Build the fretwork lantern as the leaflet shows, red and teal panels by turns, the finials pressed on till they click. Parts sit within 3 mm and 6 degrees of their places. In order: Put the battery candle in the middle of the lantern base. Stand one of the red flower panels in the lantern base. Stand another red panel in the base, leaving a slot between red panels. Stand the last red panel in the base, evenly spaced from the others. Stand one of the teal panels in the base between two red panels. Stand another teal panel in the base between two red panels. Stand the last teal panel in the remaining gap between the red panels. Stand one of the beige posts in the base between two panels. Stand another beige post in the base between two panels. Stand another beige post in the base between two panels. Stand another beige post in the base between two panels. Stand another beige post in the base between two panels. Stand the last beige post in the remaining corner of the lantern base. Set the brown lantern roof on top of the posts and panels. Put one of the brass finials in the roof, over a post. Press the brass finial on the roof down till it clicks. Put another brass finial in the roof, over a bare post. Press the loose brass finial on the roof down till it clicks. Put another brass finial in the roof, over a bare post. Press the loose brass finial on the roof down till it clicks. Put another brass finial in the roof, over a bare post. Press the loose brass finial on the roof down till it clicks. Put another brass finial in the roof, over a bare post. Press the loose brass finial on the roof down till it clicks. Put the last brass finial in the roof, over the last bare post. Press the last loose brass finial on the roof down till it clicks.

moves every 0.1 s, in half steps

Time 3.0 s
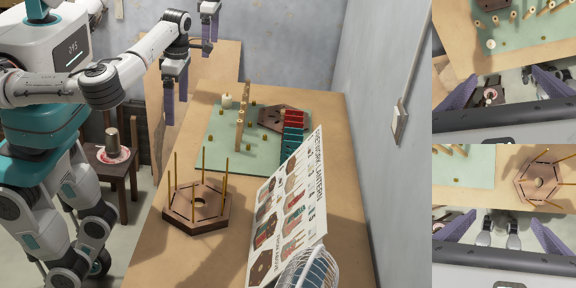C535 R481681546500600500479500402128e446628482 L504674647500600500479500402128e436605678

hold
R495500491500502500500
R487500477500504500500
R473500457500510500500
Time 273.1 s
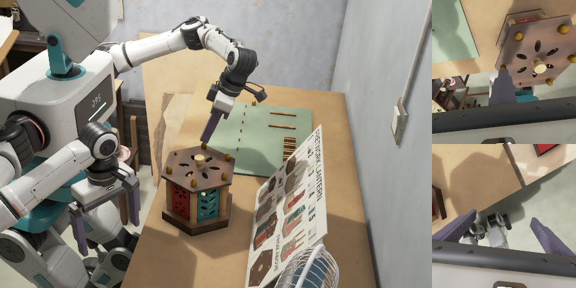C535 R450706445500600500429500430128e395662400 L502693529467594505487500401000e494640594

L501518502
L500522500
L500528500
L501528502
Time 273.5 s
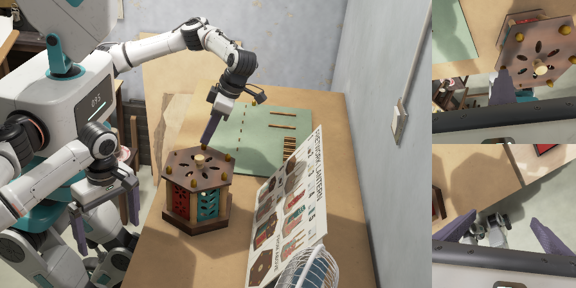C535 R450706445500600500429500430128e395662400 L502694529466594504487500401000e494640594

hold
hold
L501502502
L503480507502498499532
L513470534500490496500e489478532
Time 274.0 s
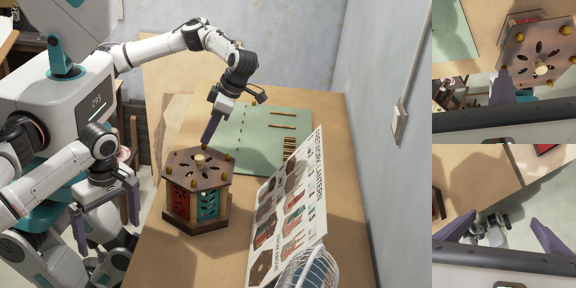C535 R450706445500600500429500430128e395662400 L502693530466594505487501401000e494640595

L523478566499482492500e485480568
L529502587500476489500
L533520599502474489500
L536526600502474489500
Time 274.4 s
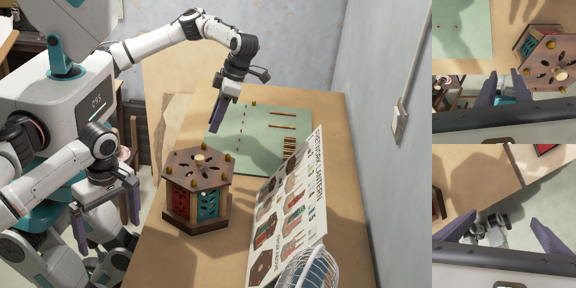C535 R450706445500600500429500430128e395662400 L508692547473596500504501400032e491639613

L534526600502474489500e469514591
L535528602502472489500e466514584
L535528602504472488500e463516576
L537528602504474488500
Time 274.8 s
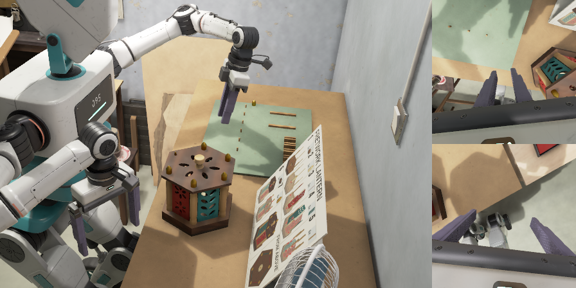C535 R450706445500600500429500430128e395662400 L517698569482598496525500403032e484642632

L535528602505474490500
L535528602506472489500
L535528602506472489500
L535526602506472489500
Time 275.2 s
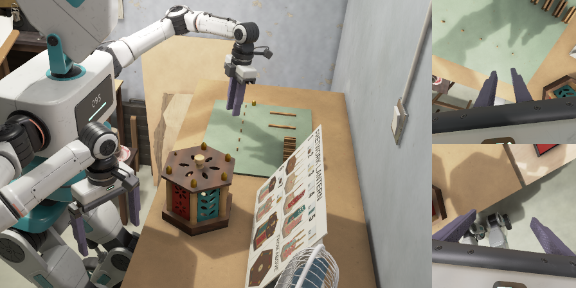C535 R450706445500600500429500430128e395662400 L525705591491600496544500410032e476649645

L534528605507472491500e467516536
L534528605509472490500
L536526604509474490500
L536526604509474490500
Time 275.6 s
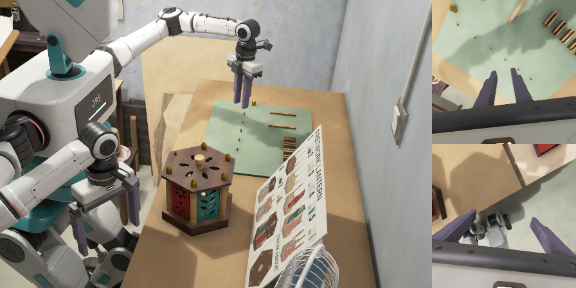C535 R450706445500600500429500430128e395662400 L533710614499600500562501422032e470653652

L534528605509472490500
L534528605510472492500
L534526605510474492500e490508508
L534526605512474491500e495504504
